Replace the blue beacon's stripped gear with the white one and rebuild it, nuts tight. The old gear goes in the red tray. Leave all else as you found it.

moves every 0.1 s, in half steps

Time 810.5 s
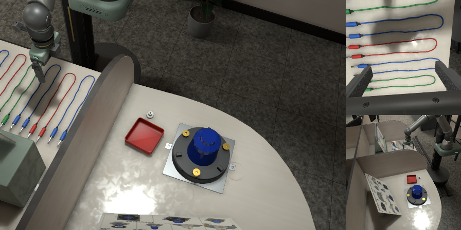C559 R428754440500600500528500596110e447658520

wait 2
R497500500 B501500500
R493500502 B503500500
R492500503 B504500500
R492500503 B505500500
R486500504 B507500500
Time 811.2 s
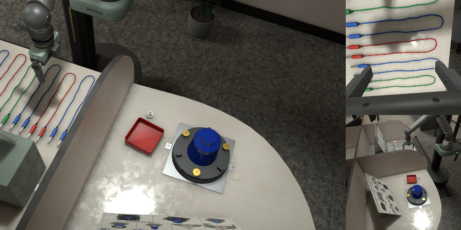C559 R428754440500600500528500596110e448658520

R485500505 B508500500
R483500504 B509500500
R479500505 B510500500
R479500505 B511500500
R479500508 B512500500
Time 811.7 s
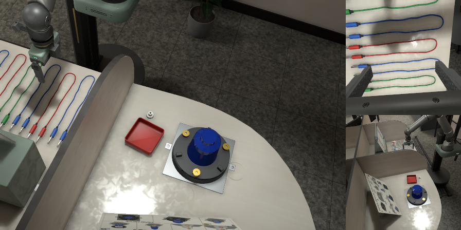C559 R428754440500600500528500596110e451658519

R476500508 B513500500
R475500507 B513500500
R472500507 B514500500
R471500508 B515500500
R471500508 B516500500
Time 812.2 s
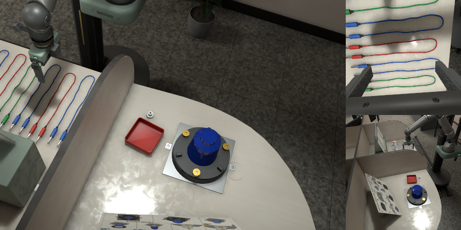C559 R428754440500600500528500596110e456658518

R471500508 B516500500
R469500510 B516500500
R468500509 B516500500
R468500509 B516500500
R469500510 B516500500
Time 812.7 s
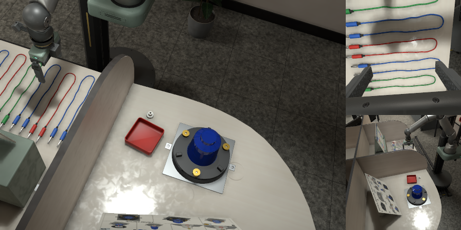C559 R428754440500600500528500596110e461658516

R469500510 B516500500
R471500508 B516500500
R471500508 B516500500
R471500508 B515500500
R472500507 B514500500
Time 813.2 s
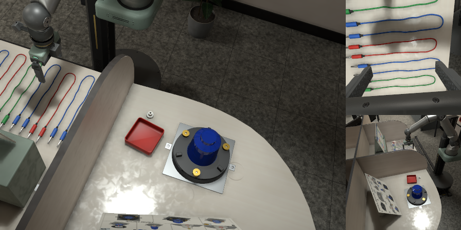C559 R428754440500600500528500596110e466659514

R472500507 B514500500
R474500508 B514500500
R478500507 B513500500
R479500505 B511500500
R480500507 B510500500
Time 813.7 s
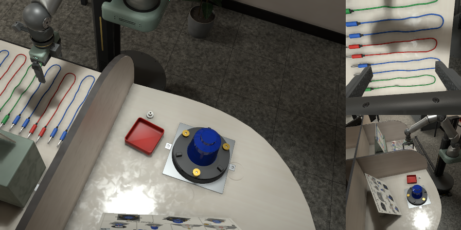C559 R428754440500600500528500596110e471660512

R482500505 B510500500
R485500505 B509500500
R486502504 B507500500
R487500505 B506500500
R492500503 B505500500
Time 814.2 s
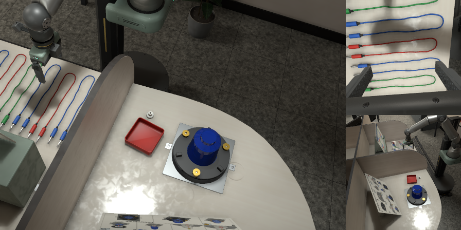C559 R429754440500600500528500596110e473661511

R493498502 B503500500
B502500500
hold
hold
B500500499
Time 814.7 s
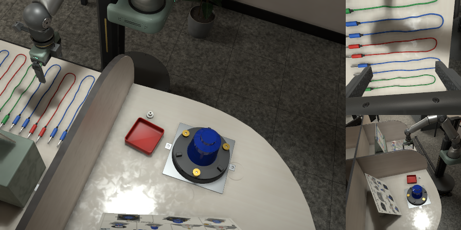C559 R429754440500600500528500596110e474661510

R503500497 B500500498
R506500497500498500500 B500500497
R507500495 B500500496
R510500495500498500500 B500500495
R511500494500498500500 B500500494
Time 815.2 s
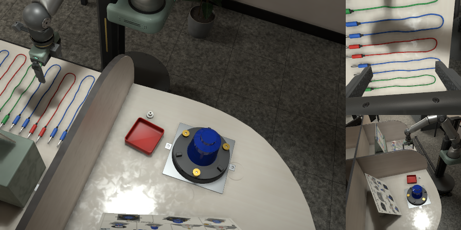C559 R429754440500600500528500596110e474661510

R511500494500498500500 B500500493
R512500492500496500500 B500500492
R515500492500496500500 B500500492
R517500491500496500500 B500500491
R518500492500496500500 B500500490
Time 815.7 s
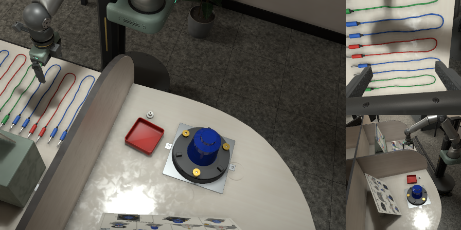C559 R429754440500600500528500596110e473661510

R519500491500496500500 B500500489
R521500489500496500500 B500500488
R521500489500494500500 B500500487
R522500488500494500500 B500500486
R525500487500494500500 B500500486
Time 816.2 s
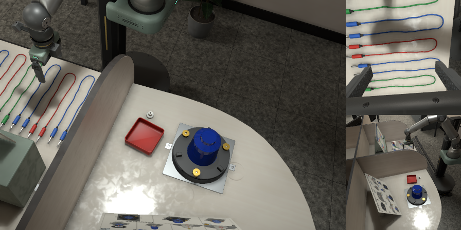C559 R428754440500600500528500596110e473660510

R526502486500494500500 B500500485
R526500486500494500500 B500500484
R529500486500494500500 B500500483
R530500484500494500500 B500500483
R530500484500492500500 B500500482
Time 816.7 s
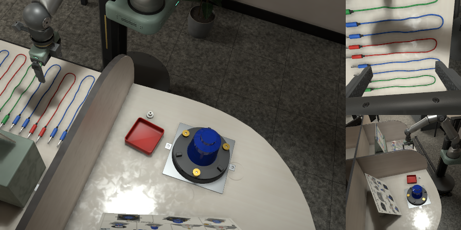C559 R428754440500600500529500596110e472660511

R532500483500492500500 B500500482
R532500483500494500500 B500500481
R533500481500492500500 B500500480
R535500483500492500500 B500500480
R535500483500492500500 B500500480
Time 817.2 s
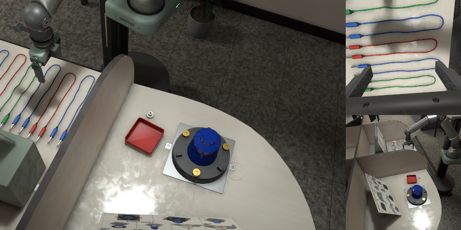C559 R428754440500600500529500596110e472659511

R536500481500492500500 B500500479
R537500480500492500500 B500500478
R537500480500490500500 B500500478
R540500480500490500500 B500500477
R540500480500492500500 B500500477
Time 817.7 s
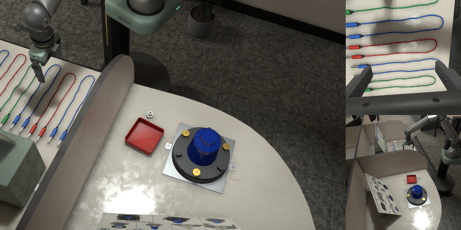C559 R428754440500600500528500596110e471659511

R539500478500492500500 B500500477
R539500478500490500500 B500500477
R540500480499490499500 B500500476
R541500478499490499500 B500500476
R541500478500492500500 B500500476
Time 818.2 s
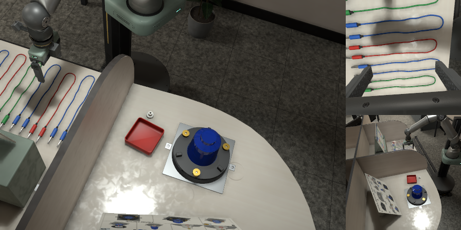C559 R428754440500600500529500596110e470659512

R541500478500492500500 B500500476
R540500480500490500500 B500500476
R541500478500490500500e507500495 B500500475
R543500477500490500500 B500500475
R541500478500490500500 B500500475
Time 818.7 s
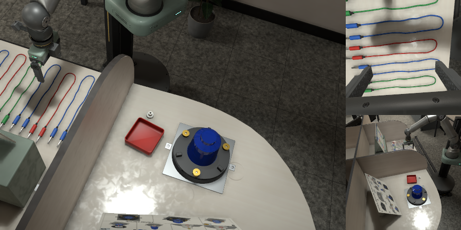C559 R428754440500600500529500596110e468658512

R541500478500490500500 B500500476
R541500478500490500500 B500500476
R541500478500490500500 B500500476
R543500477500490500500 B500500475
R540500480500492500500 B500500476
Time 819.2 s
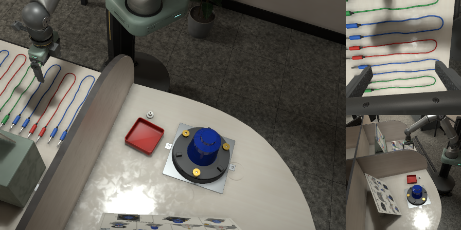C559 R427754440500600500529500596110e467658513

R540500480500492500500 B500500476
R540500480500490500500 B500500476
R540500480501490499500 B500500477
R539500478501492499500 B500500477
R539500478500492500500 B500500477
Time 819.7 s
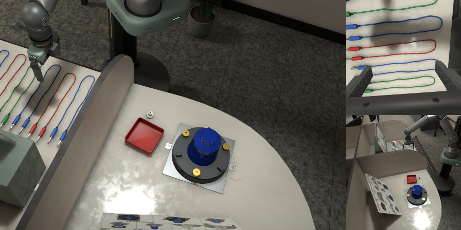C559 R427754441500600500530500596110e466658513

R537500480500490500500 B500500478
R537500480500490500500 B500500478
R537500480500492500500 B500500479
R536500481500492500500 B500500479
R536500481500492500500 B500500479
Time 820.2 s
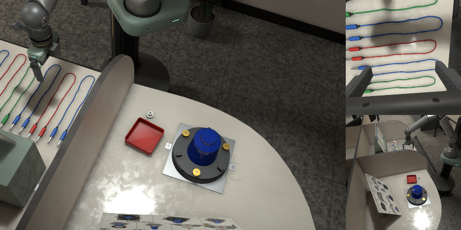C559 R427754441500600500529500596110e465657513

R533500481500492500500 B500500480
R532500483500492500500 B500500481
R532500483500494500500 B500500481
R529500483499494499500 B500500482
R529500483499492499500 B500500483
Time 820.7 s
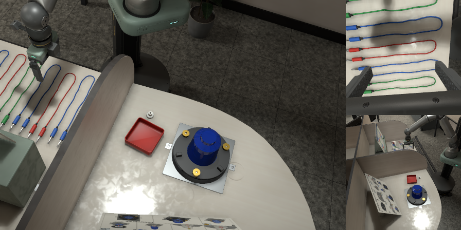C559 R427754441500600500530500595110e464657514

R529500486500492500500 B500500483
R529500486500494500500 B500500483
R526500486500494500500 B500500484
R523500486500494500500 B500500485
R522500488500496500500 B500500486
